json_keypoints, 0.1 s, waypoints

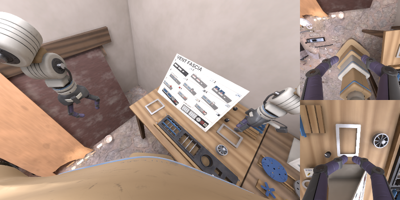R 310 -432 108, 0 1 -100, -70 72 1, 9, tips 0 -13 146, 0 12 146. L 293 297 210, 0 0 -100, 67 -74 0, 50, tips 0 34 146, 0 -33 147. Base. Camera 90 5 608, 58 5 -81, 8 -100 0
{"right": {"points": [310.2, -433.1, 227.8, 319.8, -441.9, 107.7, 299.9, -421.3, 108.0], "thumb": [0.0, -13.2, 146.1], "index": [0.0, 12.0, 146.1]}, "left": {"points": [293.5, 296.8, 329.7, 316.9, 270.9, 209.6, 269.6, 322.9, 209.8], "thumb": [0.0, 33.5, 146.2], "index": [0.0, -33.3, 146.9]}, "base": [0.0, 0.0, 0.000]}

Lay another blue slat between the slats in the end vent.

{"right": {"points": [357.1, -586.2, 207.8, 364.6, -592.8, 87.4, 344.2, -573.2, 88.4], "thumb": [0.0, -12.1, 145.9], "index": [0.0, 12.1, 146.1]}, "left": {"points": [293.1, 297.2, 329.8, 316.5, 271.5, 209.7, 269.3, 323.4, 209.9], "thumb": [0.0, 34.7, 146.1], "index": [0.0, -33.4, 146.8]}, "base": [0.0, -0.1, 0.001]}
